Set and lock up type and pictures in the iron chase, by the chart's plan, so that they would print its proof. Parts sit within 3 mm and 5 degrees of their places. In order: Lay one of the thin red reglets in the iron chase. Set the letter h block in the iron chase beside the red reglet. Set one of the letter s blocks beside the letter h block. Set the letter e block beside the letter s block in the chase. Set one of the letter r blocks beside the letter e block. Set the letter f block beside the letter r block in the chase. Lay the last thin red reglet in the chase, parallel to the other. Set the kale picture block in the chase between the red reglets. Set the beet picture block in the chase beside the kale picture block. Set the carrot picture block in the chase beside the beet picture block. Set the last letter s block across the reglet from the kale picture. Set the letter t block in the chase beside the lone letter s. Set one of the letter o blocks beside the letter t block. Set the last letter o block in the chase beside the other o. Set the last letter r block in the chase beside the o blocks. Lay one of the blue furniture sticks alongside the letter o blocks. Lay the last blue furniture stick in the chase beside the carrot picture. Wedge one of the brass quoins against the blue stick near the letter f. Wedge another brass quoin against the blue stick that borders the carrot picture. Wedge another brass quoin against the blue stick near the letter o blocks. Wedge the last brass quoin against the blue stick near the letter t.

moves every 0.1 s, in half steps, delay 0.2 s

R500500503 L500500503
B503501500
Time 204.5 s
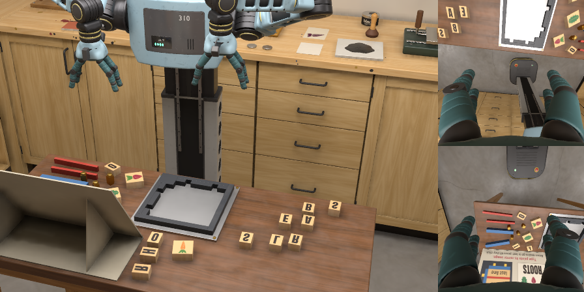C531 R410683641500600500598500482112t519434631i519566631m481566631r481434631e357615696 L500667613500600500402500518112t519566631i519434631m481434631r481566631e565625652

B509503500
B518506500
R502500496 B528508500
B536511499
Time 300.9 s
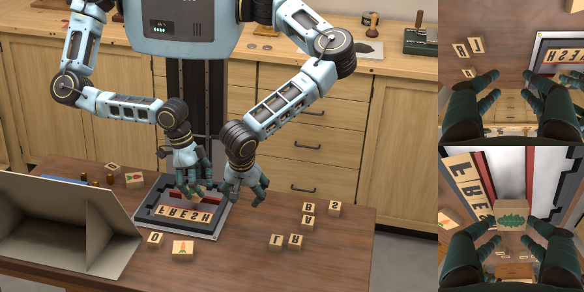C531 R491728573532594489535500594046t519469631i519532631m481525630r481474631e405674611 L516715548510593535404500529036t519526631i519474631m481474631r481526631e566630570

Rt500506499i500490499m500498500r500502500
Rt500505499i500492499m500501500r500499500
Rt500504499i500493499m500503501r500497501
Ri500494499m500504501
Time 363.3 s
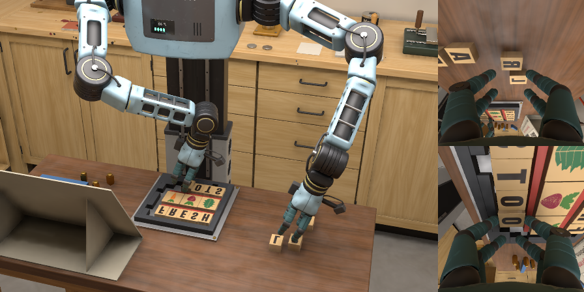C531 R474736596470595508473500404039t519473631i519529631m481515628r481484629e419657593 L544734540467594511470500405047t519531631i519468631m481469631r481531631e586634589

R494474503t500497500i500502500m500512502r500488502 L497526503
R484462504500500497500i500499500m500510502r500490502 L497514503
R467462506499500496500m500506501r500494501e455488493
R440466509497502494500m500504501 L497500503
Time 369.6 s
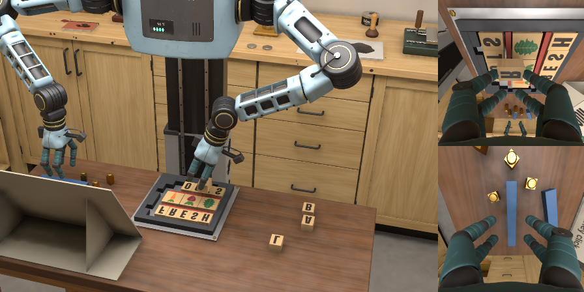C531 R387732605500600500473500404046t519469631i519531631m481531631r481469631e347627648 L480726587468594509472500404036t519525631i519474631m481484629r481516629e568644576

L433514554t500496499i500507498m500497501e432546492
L459508535t500495499i500508498r500502500
L479504519i500510498m500501500r500499500
L494502508t500493498i500511497m500503499r500497499
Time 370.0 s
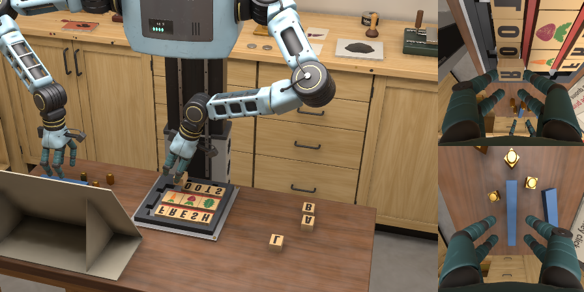C531 R387732605500600500473500404046t519469631i519531631m481531631r481469631e347627648 L467729597468594509473500404036t519525631i519473631m481481630r481520630e555652573

Li500512497m500504499r500496499
hold
Lm500501500r500499500
hold
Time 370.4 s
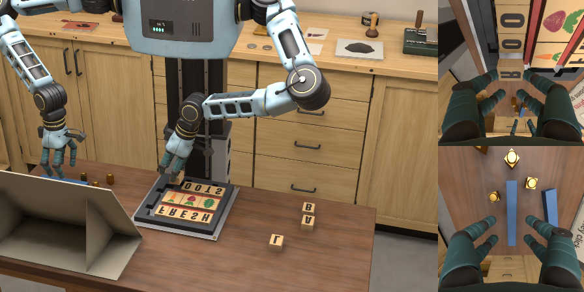C531 R387732605500600500473500404046t519469631i519531631m481531631r481469631e347627648 L466729597467594509473500404035t519525631i519474631m481484629r481517629e554653573

Lt500494499i500510498m500498500r500502500
L504500502t500495499i500509498
L506500500m500498500r500502500
Lt500494499i500510498r500501500
Lt500493498i500512497m500502499r500498499
Lt500492498i500514496m500504499r500496499
hold
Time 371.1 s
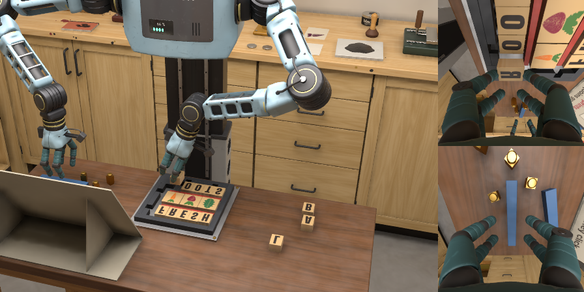C531 R387732605500600500473500404046t519469631i519531631m481531631r481469631e347627648 L466729597467594509473500404036t519525631i519474631m481482629r481518629e554653573

hold
L499508501500500497500i500513497m500501500r500499500
L496518501500500494500i500512497m500499500r500501500
L496522501t500494499i500511498m500497501r500502501
